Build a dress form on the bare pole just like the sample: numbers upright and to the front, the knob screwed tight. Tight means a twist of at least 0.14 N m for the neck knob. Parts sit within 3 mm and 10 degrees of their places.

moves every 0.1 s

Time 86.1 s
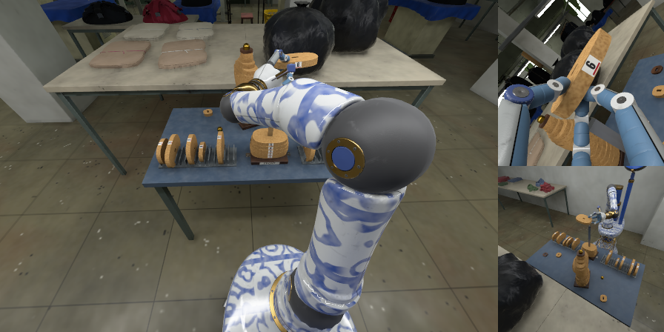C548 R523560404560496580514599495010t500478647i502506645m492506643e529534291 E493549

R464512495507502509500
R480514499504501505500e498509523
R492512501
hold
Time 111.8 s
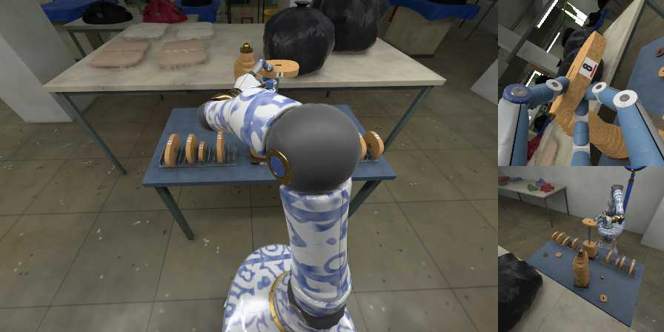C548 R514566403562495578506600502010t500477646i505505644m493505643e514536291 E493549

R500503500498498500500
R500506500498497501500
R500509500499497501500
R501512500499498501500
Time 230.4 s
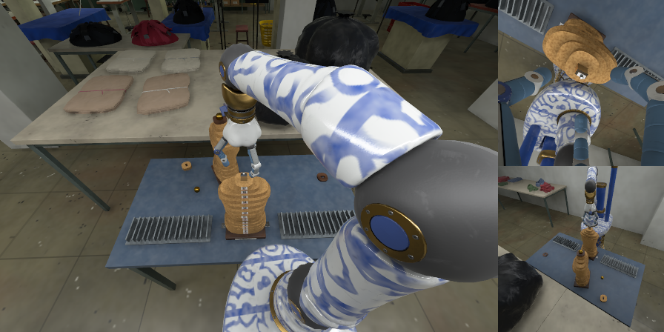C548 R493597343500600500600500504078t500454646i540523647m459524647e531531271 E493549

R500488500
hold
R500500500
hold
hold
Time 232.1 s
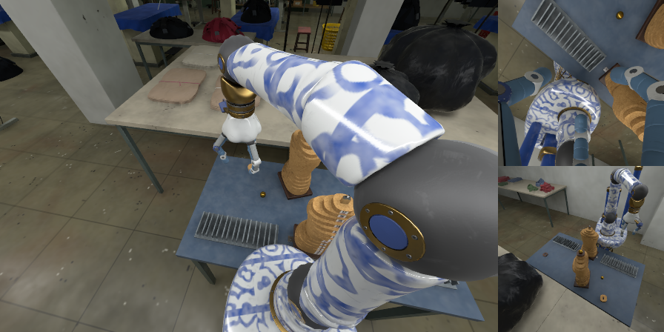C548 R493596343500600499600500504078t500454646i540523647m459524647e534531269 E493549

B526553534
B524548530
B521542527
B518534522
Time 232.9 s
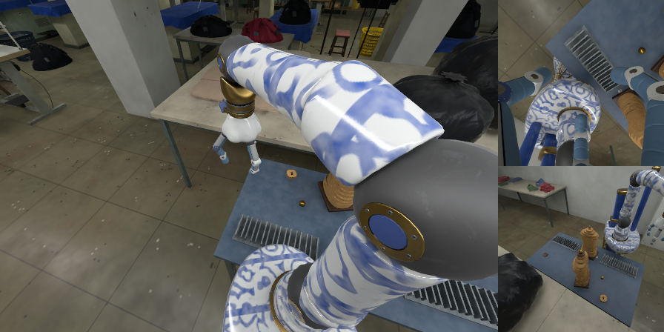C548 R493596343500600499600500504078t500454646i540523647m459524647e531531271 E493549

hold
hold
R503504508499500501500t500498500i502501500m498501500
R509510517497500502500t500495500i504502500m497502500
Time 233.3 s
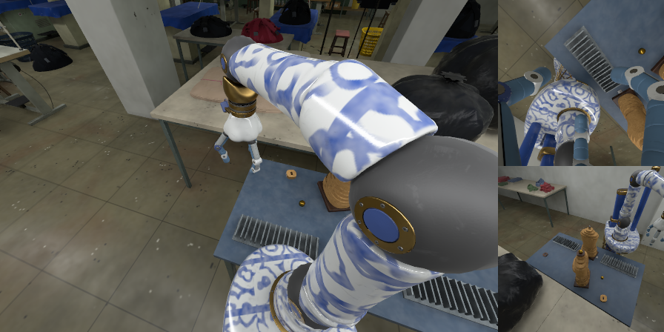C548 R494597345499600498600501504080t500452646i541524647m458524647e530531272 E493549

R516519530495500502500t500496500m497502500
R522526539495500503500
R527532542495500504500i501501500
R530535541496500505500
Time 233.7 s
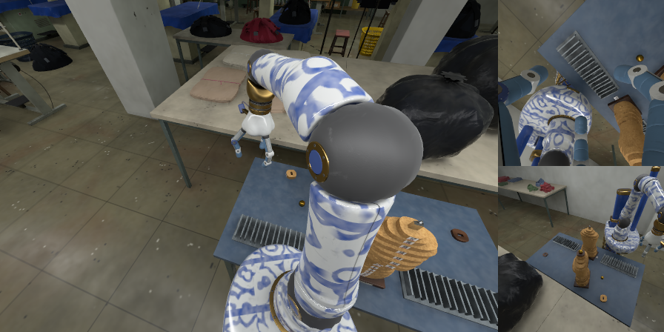C548 R504609361494599489600507503086t500449646i544525647m456525647e525533287 E493549

R531537541498500504500
R531538540499500503500
R531539538500500503500
R531540537501499503500
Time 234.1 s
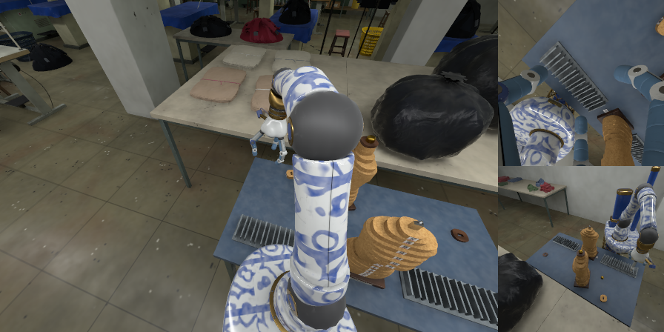C548 R517626378489598486599512503086t500449646i544525647m456525647e523540306 E493549

R531542536
R531543535502500500500
R530543533503499500500
R530544531504499499500
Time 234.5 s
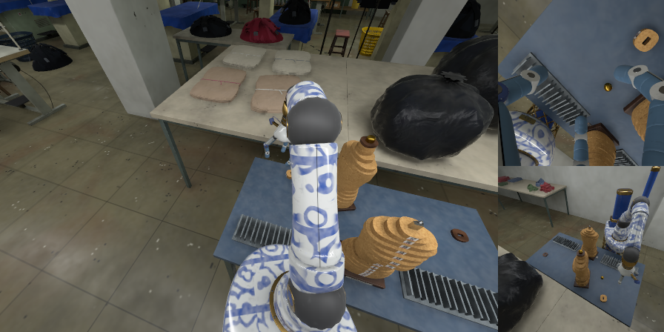C548 R531645393488599488599513505086t500449646i544525647m456525647e526552323 E493549

R530545530505499498500
R530546529505499497500
R530547528506499496500
R530548527506498495500
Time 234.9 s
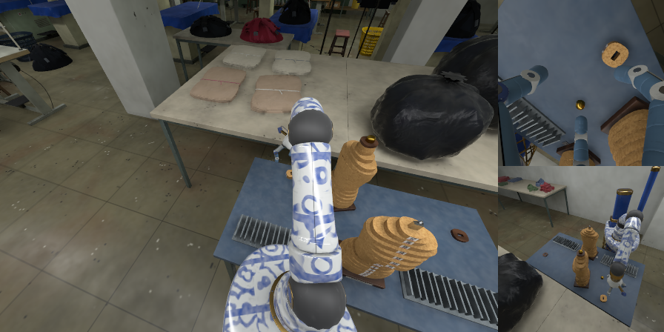C548 R544666405493600493599508507086t500449646i544525647m456526647e531566336 E493549

R527549524506498495500
R524549520505499495500
R518545515504499495500
R510539509504499497500
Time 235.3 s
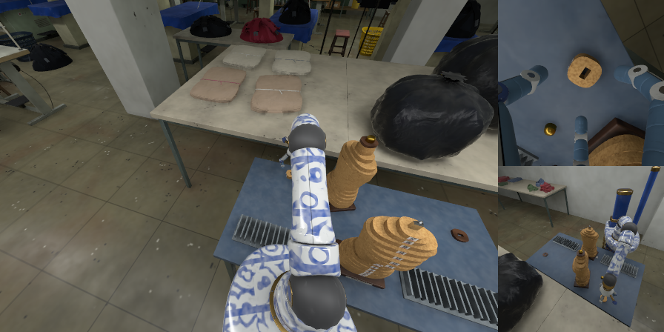C548 R554686413499600498600501509086t500449646i544525647m456526647e535582345 E493549

R504526505
R501515501501500499500
R500507500
R499502500
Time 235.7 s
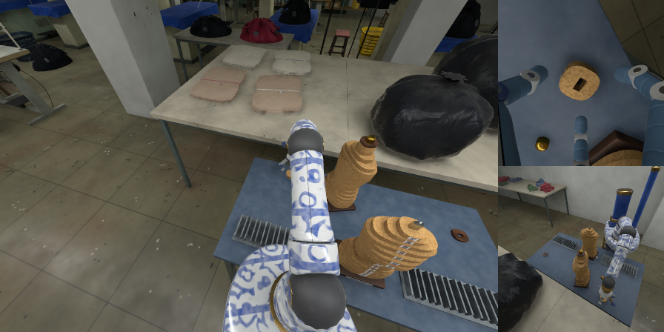C548 R554692414500600500600500509086t500449646i544525647m456526647e535587347 E493549

hold
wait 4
R499499500
hold
hold
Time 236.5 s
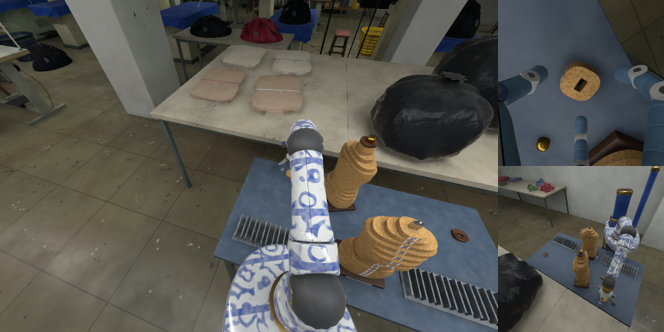C548 R554692414500600500600500509086t500449646i544525647m456526647e535586347 E493549

hold
R500504499501501500500
R500508497501502500500
R500511498
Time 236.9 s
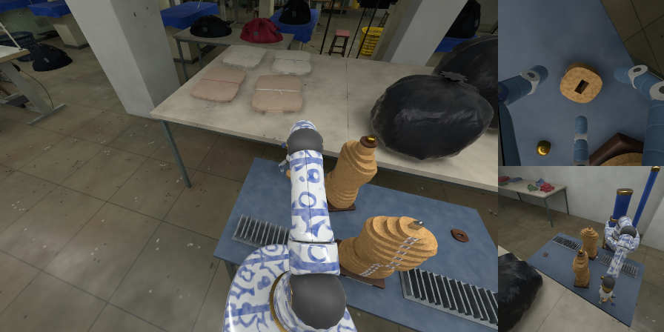C548 R554694413500600501600500508086t500449646i544525647m456526647e535586347 E493549

R500513499
R500512500
R500508500
R501505500
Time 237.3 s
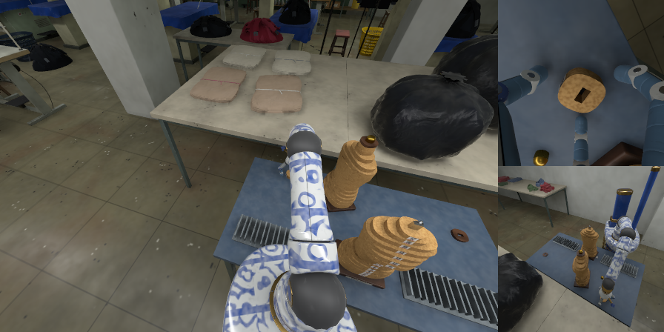C548 R554699413500600500600500508086t500449646i544525647m456526647e535590348 E493549

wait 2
Rt500503500i498499500m502498500
Rt500505500i496498500m504497500
Rt500505500
Rt500505500i496498500m504498500
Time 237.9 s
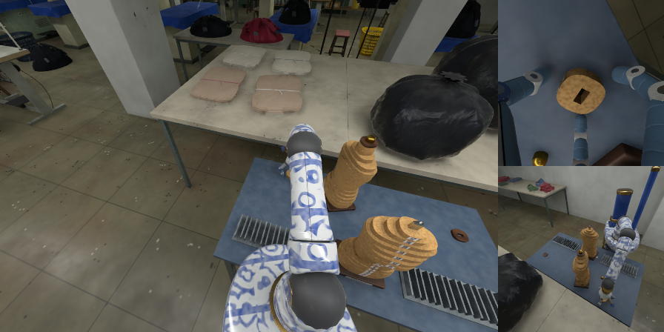C548 R554699413500600501600500508078t500453646i541524647m459523647e535590348 E493549

Rt500505500i496497500m504498500
Rt500505500i496497500m504498500
Rt500505500i496497500m504498500
Rt500505500i495498500m504498500
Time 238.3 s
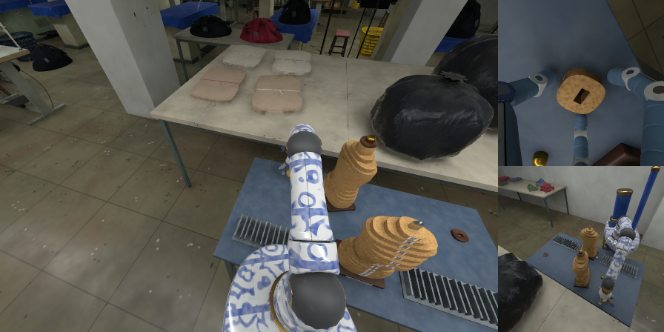C548 R554699413500600501600500508068t500459646i537521647m463521647e535590348 E493549

Rt500505500i495498500m504498500
Rt500505500i495498500m504497500
Rt500505500i496497500m505497500
Rt500505500i496497500m505497500
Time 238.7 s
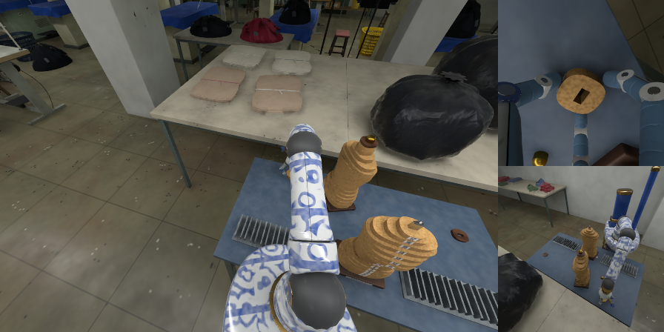C548 R554699413500600501600500508056t500466646i532518647m468518647e535590348 E493549

Rt500504500i496497500m505498500
Rt500499500i499499500m501500500
Rt500507498i490495497m509495497
Rt500515495i481490492m519489492
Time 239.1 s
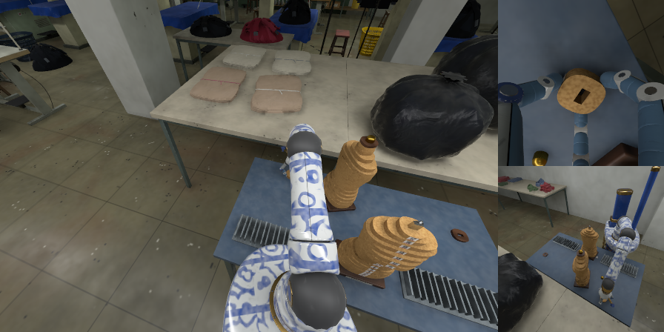C548 R554699413500600501600500508051t500468646i529517647m471517646e535590348 E493549

Rt500521492i475486488m525485488
Rt500519493
hold
hold
R500493499i477487490
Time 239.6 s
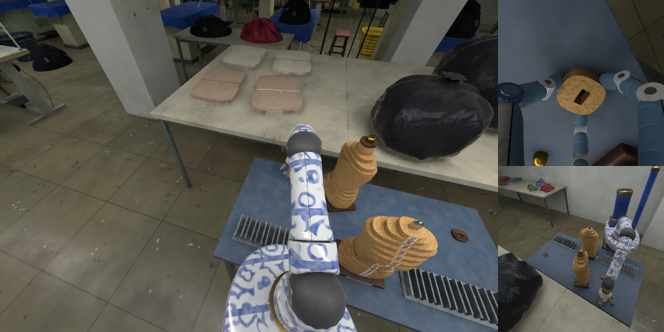C548 R554699413500600501600500508049t500469646i528516646m471516646e535590348 E493549

R500485498
R501475494499499499500
R503466489498496498500
R506458480497493497500
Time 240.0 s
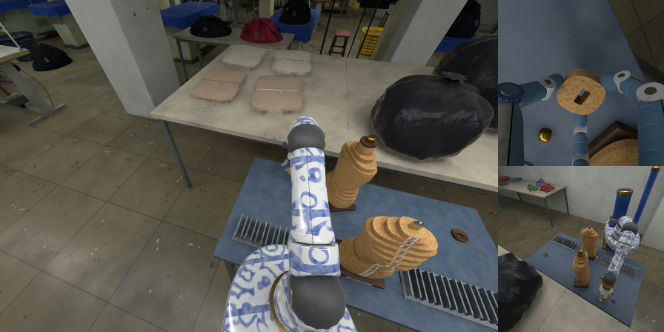C548 R555687409502600499599498512049t500469646i528516646m471516646e534581345 E493549

R509454471496490495500
R512451464494488495500
R512451461494487495500
R513452460494487495500
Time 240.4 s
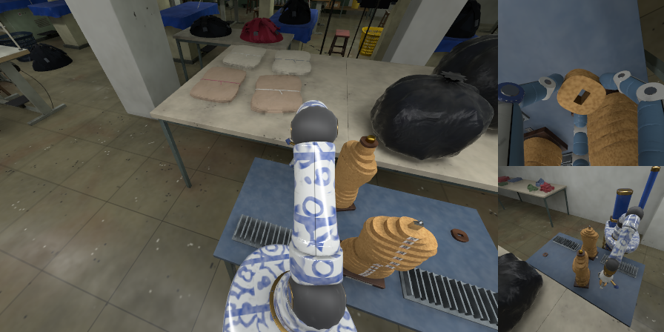C548 R560666394510599495595492530049t500469646i528516646m471516646e531562334 E493549

R514452458494487495500
R514453457494487496500
R515455456495487498500
R516456455495487499500
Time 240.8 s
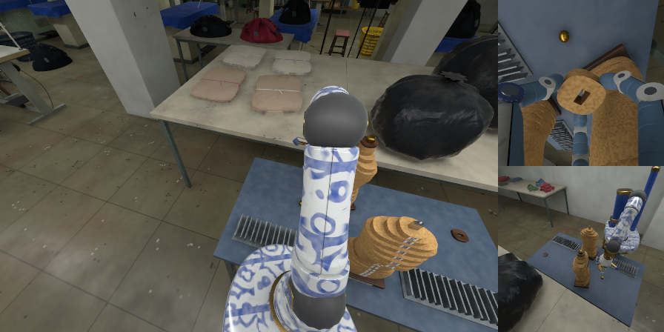C548 R567646375516598492587490549049t500469646i528516646m471516646e531546316 E493549

R517456454495487499500
R518458453496487500500
R519459452497487501500
R521461452498486502500i477486490m525487490
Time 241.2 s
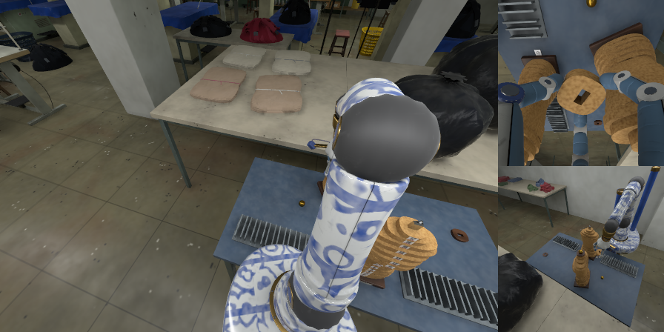C548 R575627355517598492575492566049t500469646i528516646m471516646e534535294 E493549

R523463451498486503500
R524465450498486504500
R525466450499486505500
R528467449499486505500
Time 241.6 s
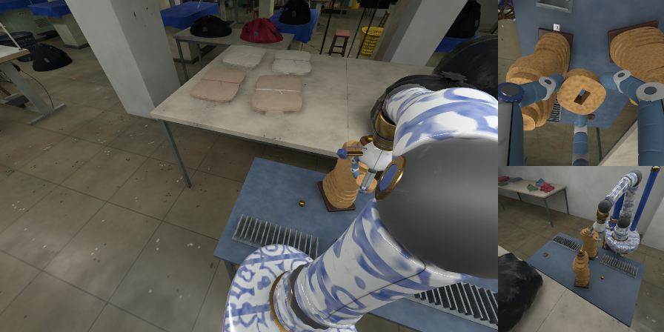C548 R585612334512599496560496580049t500469646i529516646m471516646e536531271 E493549

R529470449499485506500
R530473449499485506500
R530476449500485506500
R525485454500486506500
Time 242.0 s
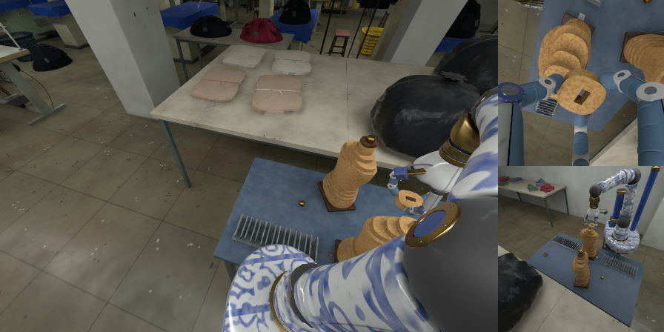C548 R598601312503600499540500592049t500469646i529516646m471516646e536532259 E493549

R520495461501488505500
R512502476500493502500t500519493i476488490
R505506490499497500500
R502505498
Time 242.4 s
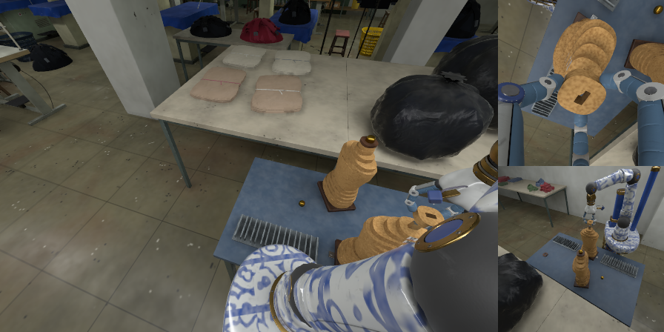C548 R602602303500600500531500595049t500470646i529516646m471516646e536532256 E493549

hold
hold
hold
R501501501
R502504502
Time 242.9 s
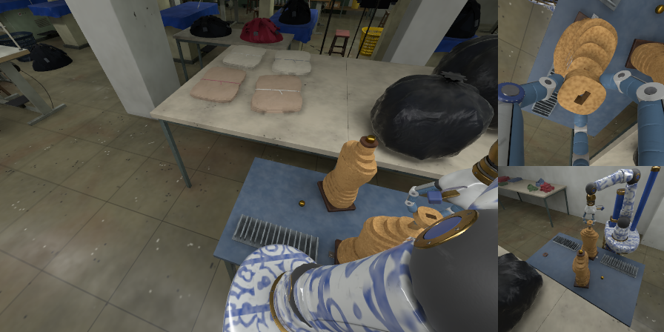C548 R602603303500600499531501595049t500470646i529516646m471516646e536532257 E493549

R502508502
R502510502
R502511501
R501513501
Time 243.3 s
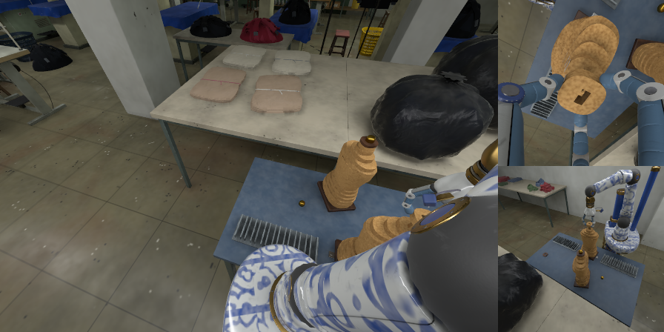C548 R603607304500600499531501595049t500470646i529516646m471516646e536532259 E493549

R500515501
R500516500
R500514500
R500510500t500514495i481491494m519490493
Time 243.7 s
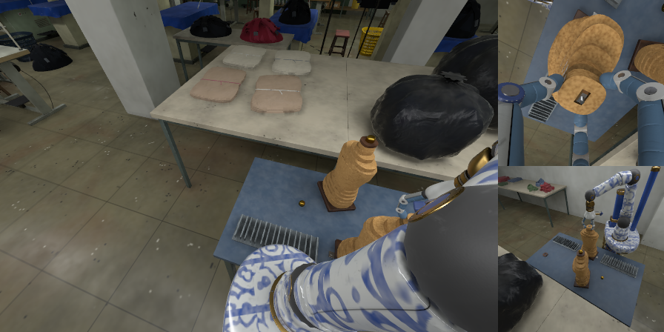C548 R603614304500600499531501595049t500470646i529516646m471516646e537531261 E493549

R500505500t500505498i493497498m507496498
Rt500499500i501500500m499500500
Rt500499500i501500500m499501500
Rt500498500i501501500m499501500
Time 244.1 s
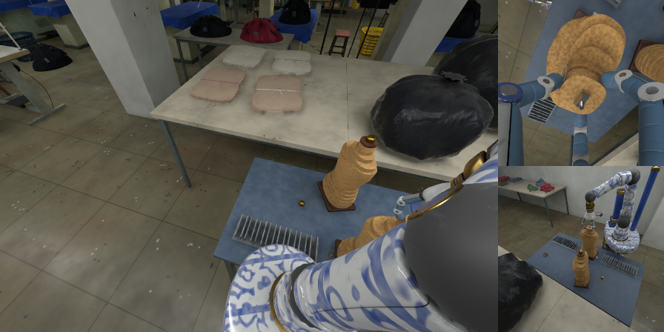C548 R603615304500600499531501595053t500467646i531517646m469517647e537531261 E493549

Rt500498500i501501500m499501500
Rt500494500i505503500m496503500
Rt500488500i509506500m491506500
Rt500489500
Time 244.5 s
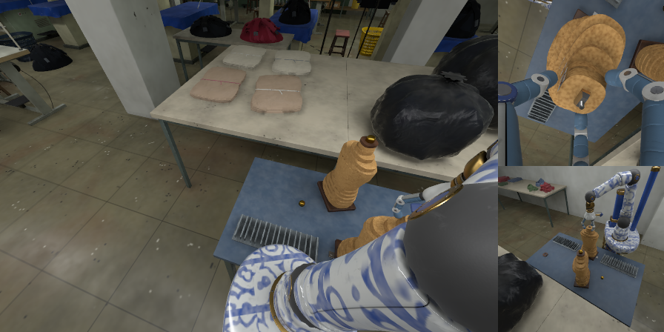C548 R603615304500600499531501595068t500458646i537521646m463521647e537531261 E493549

Rt500492500i506504500
hold
hold
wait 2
R500496500
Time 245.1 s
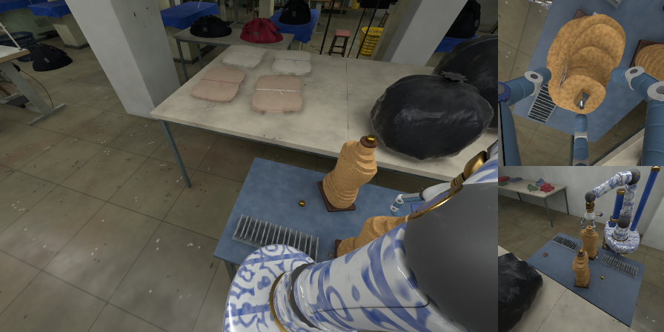C548 R603615304500600499531501595078t500453646i541524646m460523647e537531261 E493549

R500491500
R500484500
R500477500
R500471500
